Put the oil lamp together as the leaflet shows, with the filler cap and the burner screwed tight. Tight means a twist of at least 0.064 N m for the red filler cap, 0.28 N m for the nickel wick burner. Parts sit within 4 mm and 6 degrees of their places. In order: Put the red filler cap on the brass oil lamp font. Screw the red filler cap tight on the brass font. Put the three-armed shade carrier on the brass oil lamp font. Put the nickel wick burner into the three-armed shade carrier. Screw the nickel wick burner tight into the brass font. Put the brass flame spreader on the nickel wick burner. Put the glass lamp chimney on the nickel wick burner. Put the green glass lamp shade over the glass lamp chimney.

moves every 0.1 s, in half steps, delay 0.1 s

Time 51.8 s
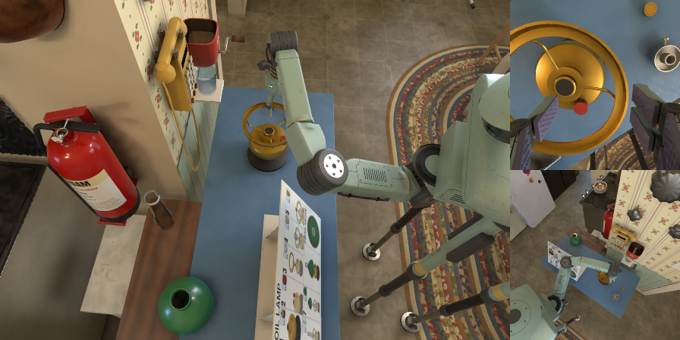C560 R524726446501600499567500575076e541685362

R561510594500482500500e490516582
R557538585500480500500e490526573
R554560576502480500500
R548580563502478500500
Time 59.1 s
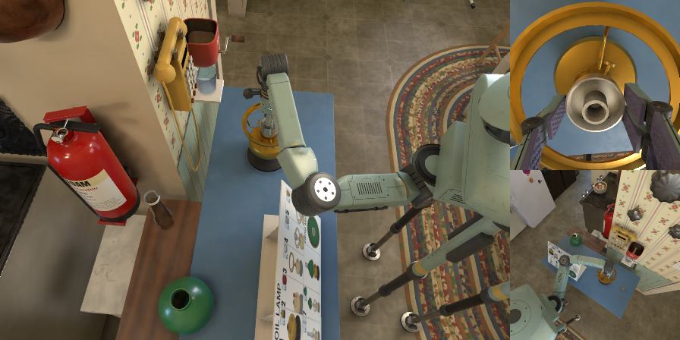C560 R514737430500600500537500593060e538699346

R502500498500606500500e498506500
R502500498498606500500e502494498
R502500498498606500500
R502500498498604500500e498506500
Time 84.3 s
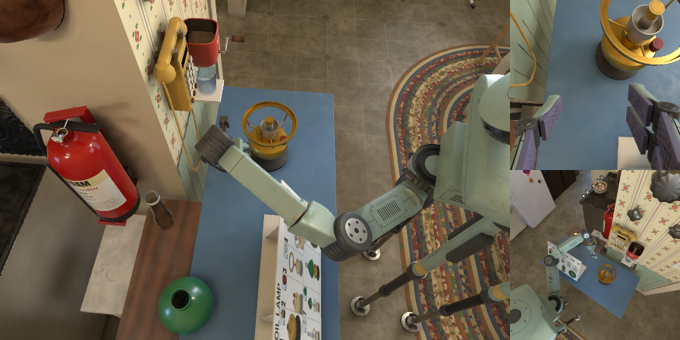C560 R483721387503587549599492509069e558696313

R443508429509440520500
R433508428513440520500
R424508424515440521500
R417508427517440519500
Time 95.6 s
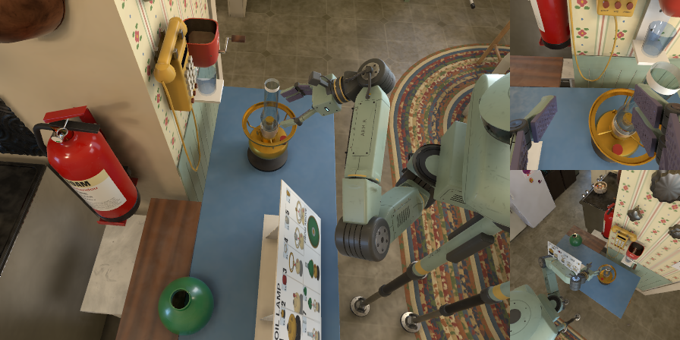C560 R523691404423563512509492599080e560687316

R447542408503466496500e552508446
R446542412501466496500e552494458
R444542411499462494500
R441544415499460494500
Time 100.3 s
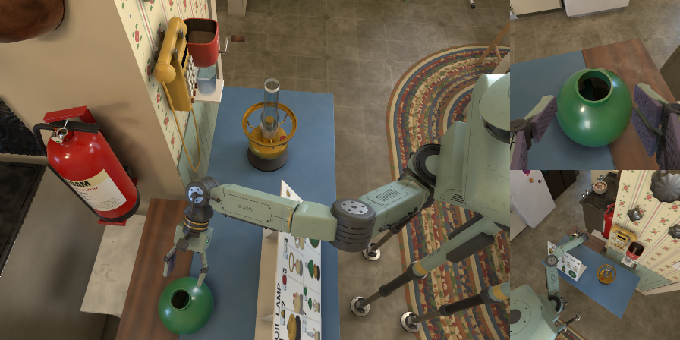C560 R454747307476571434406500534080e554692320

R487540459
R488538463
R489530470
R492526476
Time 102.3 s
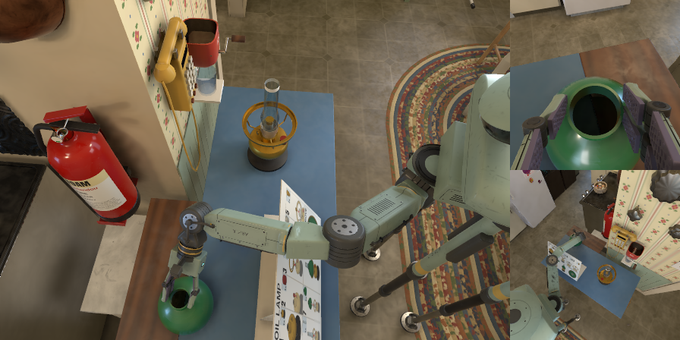C560 R450753297476571434406501535058e553699318

R509406518499524504500e539476464
R519404534497532504500e551488450
R526404551498538502500e550502448
R532408562500538502500e547502453
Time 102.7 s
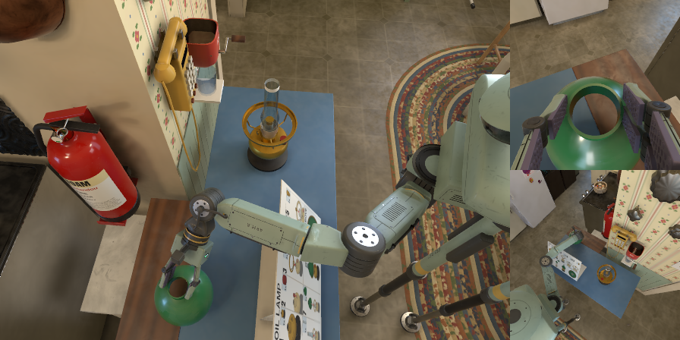C560 R453734304461570440416499555058e562696308

R537408567500536502500e541504460
R540412566500536502500e540494470
R541416568500538502500e541484476
R543416568500540502500e535498475
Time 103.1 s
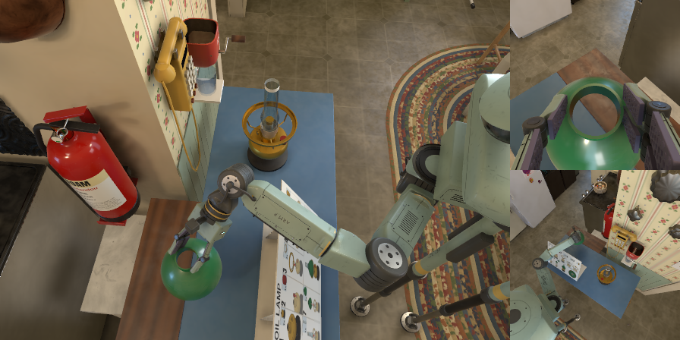C560 R460718316447569451431498573058e569695303

R549414569500542502500e533506475
R550418563500546502500e539500476
R554416564499552504500
R556418562501556504500
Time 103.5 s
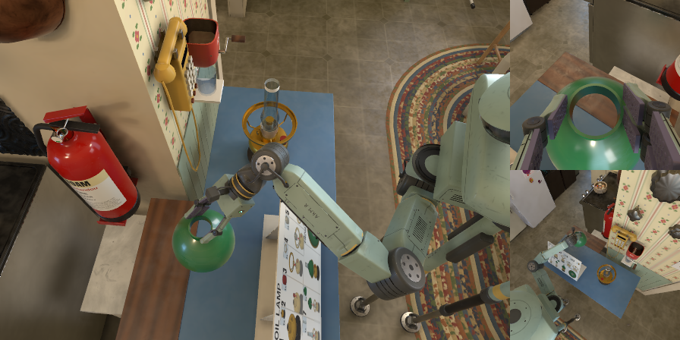C560 R471700329433568471458498591058e577695297

R560418565501560504500
R560424567502560502500
R561426573501560504500
R558430579499558504500
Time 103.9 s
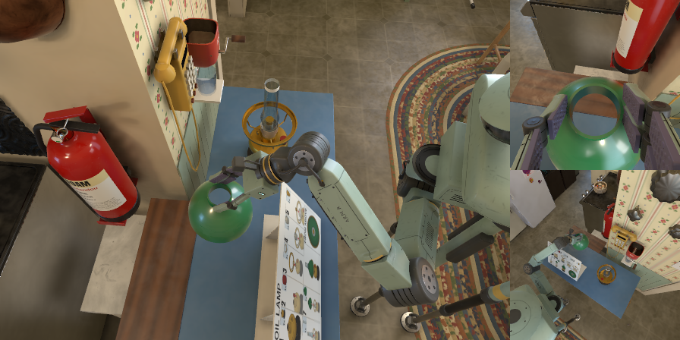C560 R485682345426567506505496600058e584696293

R557434585499554504500
R551440592500550502500
R548444598502544502500
R543450603500538502500
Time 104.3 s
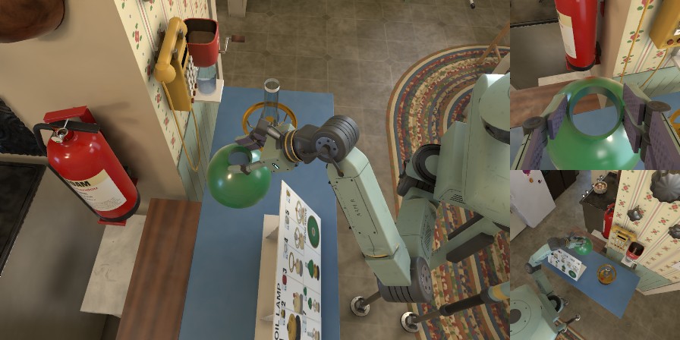C560 R496670363431566531539497592058e580694296

R541454606500532502500
R537460606500526502500
R533464605498524500500e460468546
R530466609498522500500
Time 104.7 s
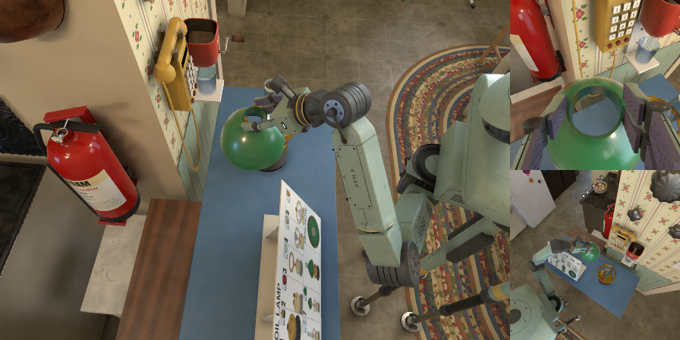C560 R504661385439566544557499582058e572687305

R528468608498518500500e451470563
R528470608498516500500e445478570
R526472610498516500500e442482579
R526478612498516498500e445482586
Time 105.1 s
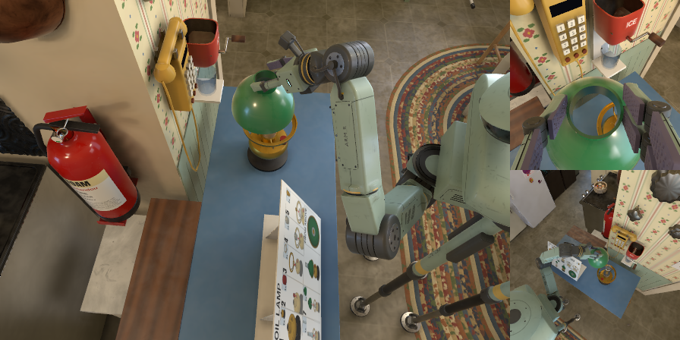C560 R510655408446568550567500574058e561681320

R524484610496516497500e460478582
R519494590496516497500e468484568
R515506569496514497500e464504559
R507528540498510498500e467526529
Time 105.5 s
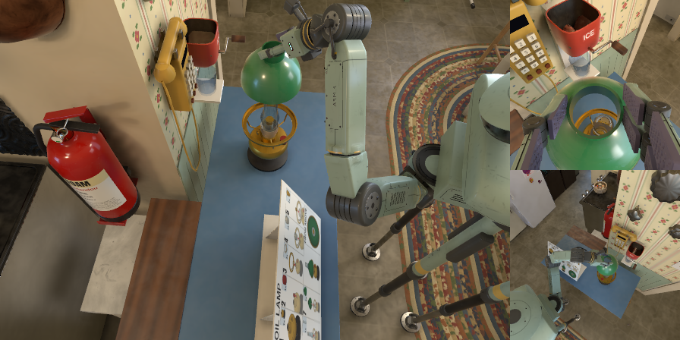C560 R514654428453570553575500566058e553678335

R502552514498506500500e476540496
R500572500
R501584496
R500578498
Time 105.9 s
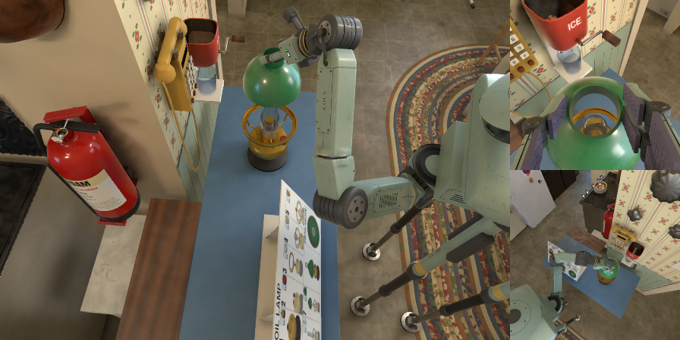C560 R514669430454571554577501564058e549688332

R502554498
R502526498
hold
hold
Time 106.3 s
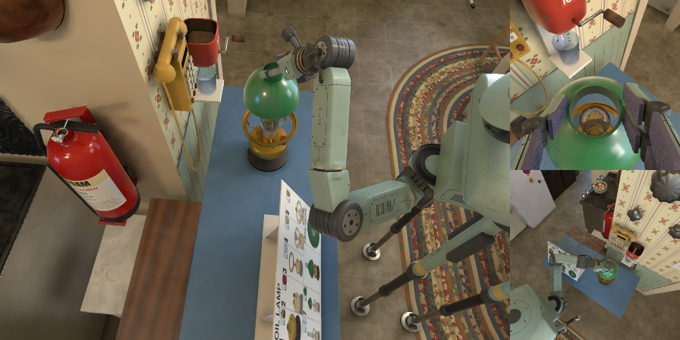C560 R514676430455571554577500564058e548692329

hold
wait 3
R502498498
hold
hold
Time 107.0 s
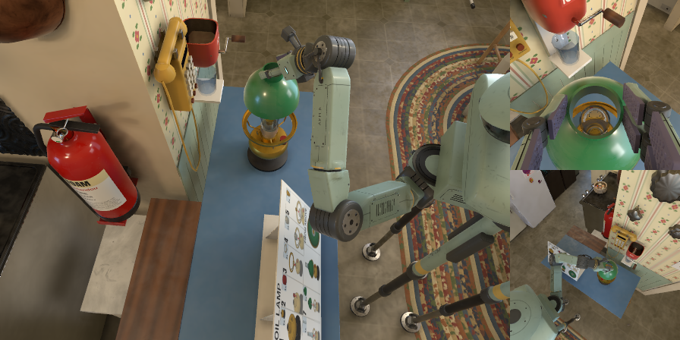C560 R515676430455571554577501564058e548692329

hold
R500514500
R500532500
R500546498
R502550498
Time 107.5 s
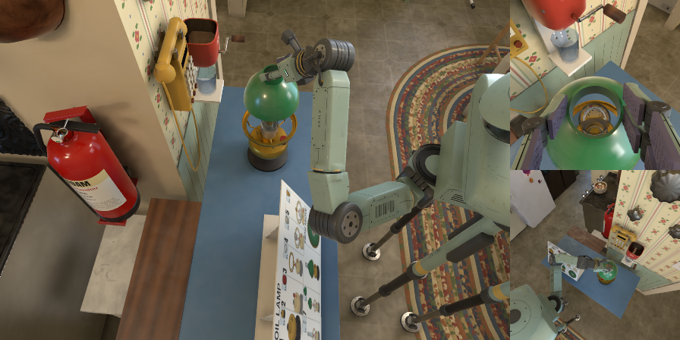C560 R515681430454571554577501564058e548696327

R502552498
R502556500e494538487
R500556500
R500556498
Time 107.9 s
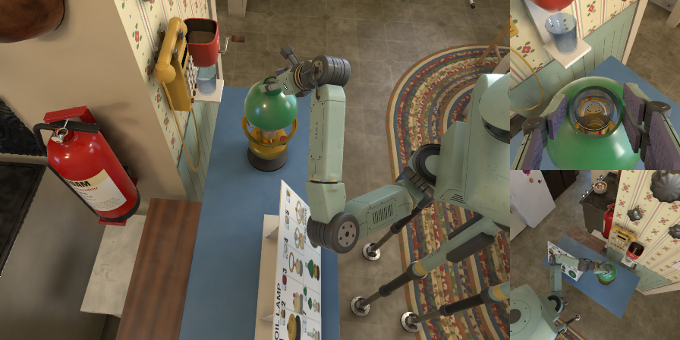C560 R515693430454571554577501564058e547704324

R500554498
R500550498
R500544500
R500534500
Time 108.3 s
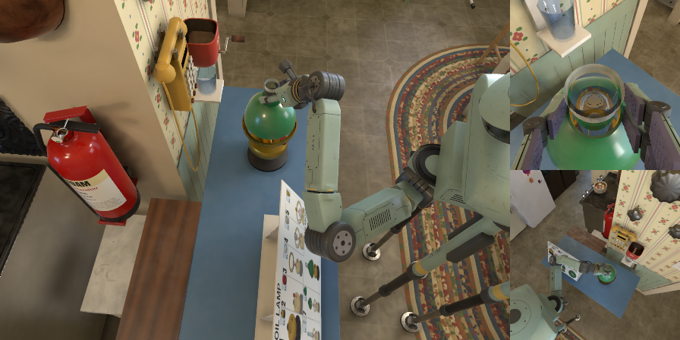C560 R515703430454571554577501564058e547709321

R502524498
R502514498
R502508498
hold
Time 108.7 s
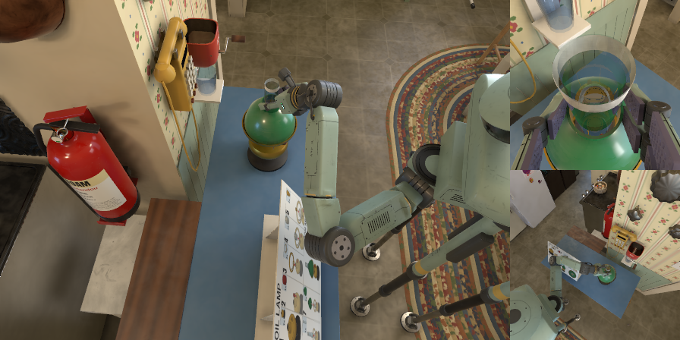C560 R515709430455571554577501564058e547713319

hold
hold
R500500500498500500522
hold
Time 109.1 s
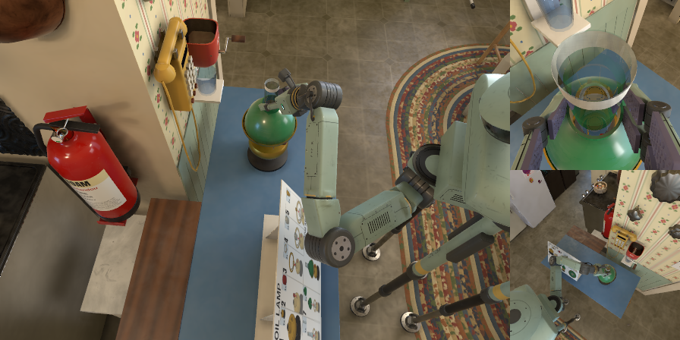C560 R515709429455571554577500564058e547713319

hold
hold
hold
hold
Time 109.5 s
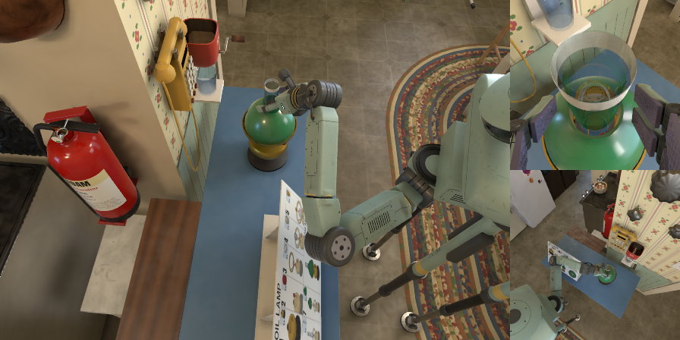C560 R515709429455571553577501564080e547712320

R505492495
R515478484
R525460470
R536444457
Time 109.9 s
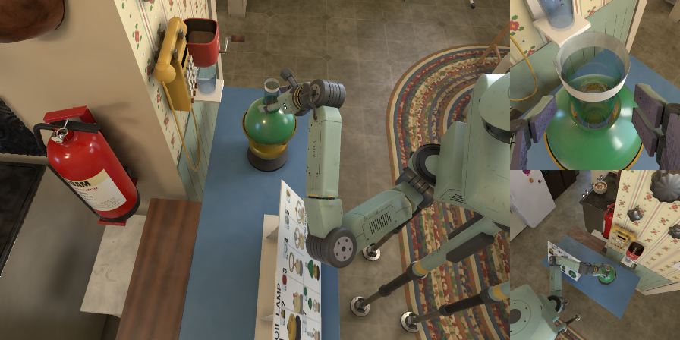C560 R517706427455571553577501564080e548712319

R543432449
R546428447e524472480
R543430449e521474483
R541434450
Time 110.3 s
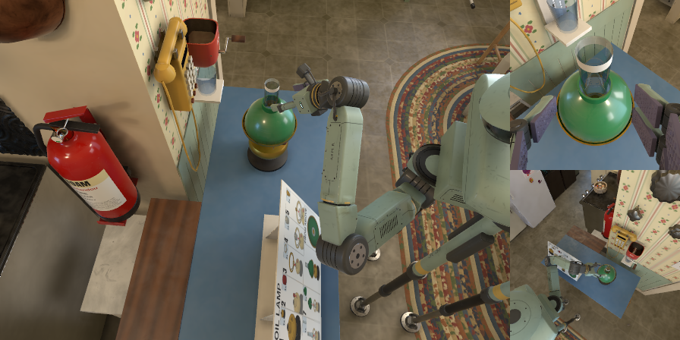C560 R527690415454571554577501564080e554705313

R536442455
R528456468
R515474482
R505490493
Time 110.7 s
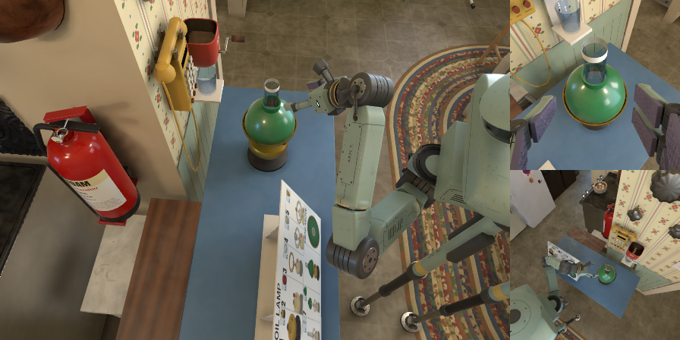C560 R533681408454571553577501564080e557700311

hold
hold
hold
hold
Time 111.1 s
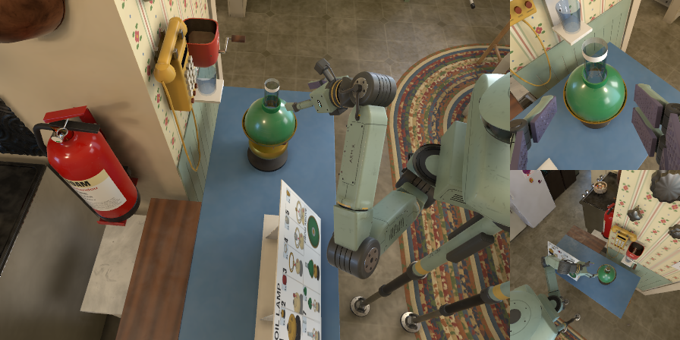C560 R533681408455571553577501564080e558700311

hold
hold
hold
hold
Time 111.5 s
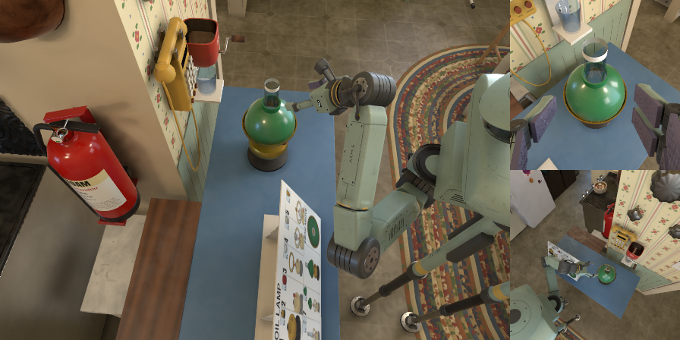C560 R533681408455571553577501564080e558700311

done
